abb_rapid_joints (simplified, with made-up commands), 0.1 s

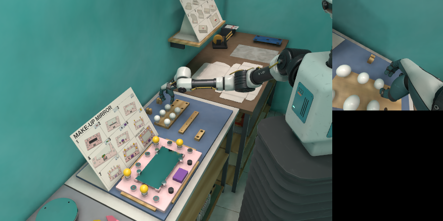R joints 10 48 66 25 -53 38, 424 -662 104, 0 0 -100, 68 -73 0, 41, tips 15 19 125, 24 74 125, 7 75 125, -10 40 66, -22 39 60. Torso joints 455. Base. Camera 574 660 1024, -8 -80 -60, -99 13 -3
MoveAbsJ [10.0,47.6,66.3,24.7,-52.8,38.5], v10, fine, tool0;
g_MoveTo 41.0;
Set_thumb [15.3,18.7,124.6];
Set_index [23.7,74.3,125.1];
Set_middle [6.6,75.1,125.4];
Set_ring [-9.9,40.2,65.9];
Set_little [-21.6,38.9,59.6];
Set_torso [454.5];
Set_base [0.0,0.0,0.0];

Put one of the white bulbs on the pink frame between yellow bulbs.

MoveAbsJ [9.9,47.4,66.4,24.1,-52.7,38.9], v30, fine, tool0;
g_MoveTo 41.3;
Set_thumb [15.3,18.8,124.6];
Set_middle [6.5,75.1,125.4];
Set_ring [-10.2,40.4,66.1];
Set_little [-21.4,39.1,59.6];
Set_base [0.0,-0.1,0.0];
